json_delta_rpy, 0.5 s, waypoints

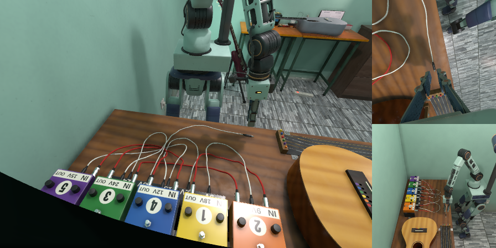R 380 239 95, 2 14 -99, -99 10 -1, 20. Base. Camera 908 25 545, -72 -6 -69, -9 100 1

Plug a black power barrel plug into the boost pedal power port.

{"arm": {"position": {"x": -0.4, "y": 6.0, "z": -43.7}, "rotation": {"roll": 0.2, "pitch": 0.0, "yaw": -1.4}}}
